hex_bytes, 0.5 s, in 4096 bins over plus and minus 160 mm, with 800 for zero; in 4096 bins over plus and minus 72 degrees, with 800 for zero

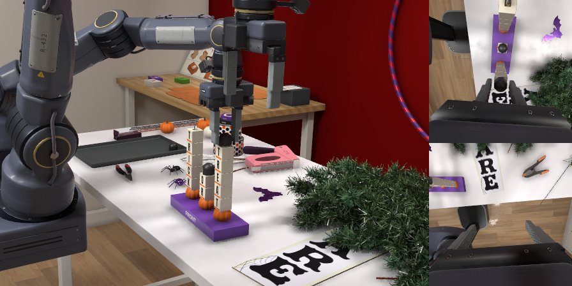R 64 188 957, 0 100 0, 54 0 -84, 110. L 32 344 1256, 0 100 0, 89 0 46, 38. Base. Camera 571, 1 27 96, 100 -3 0

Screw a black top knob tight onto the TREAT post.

80080080080080080000080380C7FE8048037FBBC4800800800
